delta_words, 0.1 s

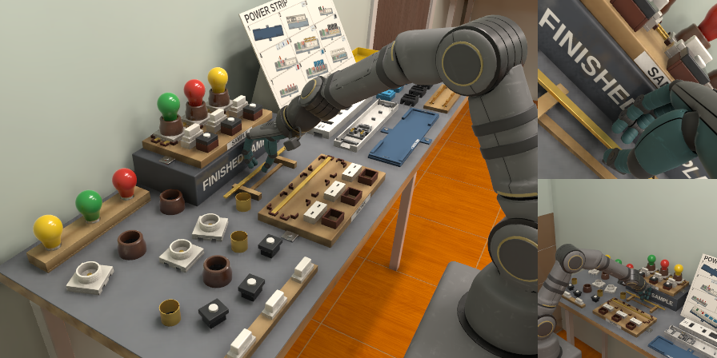R -20 549 900, -11 99 7, -84 -13 52, 15, tips 13 26 105, 20 53 105, 6 53 106. Base. Camera 578, 0 54 84, 100 0 0

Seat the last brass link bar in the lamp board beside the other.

R left 1 down 8 close 9t500505500i499496500m500495500 B500500500
